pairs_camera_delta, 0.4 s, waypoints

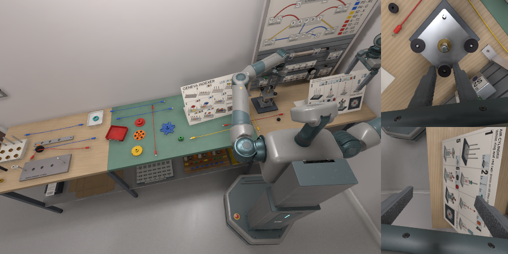R 966 -278 1135, 8 58 81, -2 -81 58, 128. L 600 -301 1418, 8 57 82, -89 -32 32, 35. Base. Camera 1192, -8 -57 -82

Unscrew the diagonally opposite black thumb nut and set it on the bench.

R: position x=+0 y=+0 z=-1 | L: position x=+0 y=+0 z=+0 rotation rx=+0.0 ry=+0.1 rz=+0.2 grip=-35 | base forward=+0 left=+0 turn_left=+0.0
